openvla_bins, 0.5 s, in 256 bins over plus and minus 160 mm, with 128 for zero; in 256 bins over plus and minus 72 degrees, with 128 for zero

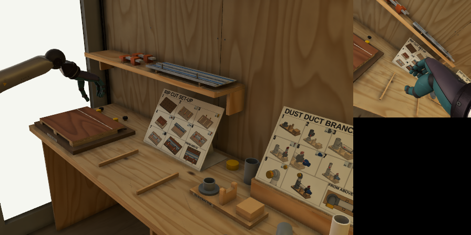R -356 -92 1498, 14 87 48, 74 -41 53, 38, tips 15 20 125, 21 73 126, 4 73 126, -12 74 122, -27 76 109. Base. Camera 811, -1 -93 -37

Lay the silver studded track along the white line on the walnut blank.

128 104 118 128 128 128 100 128 128 128 128 128 128 128 128 128 128 128 128 128 128 128 128 128 128
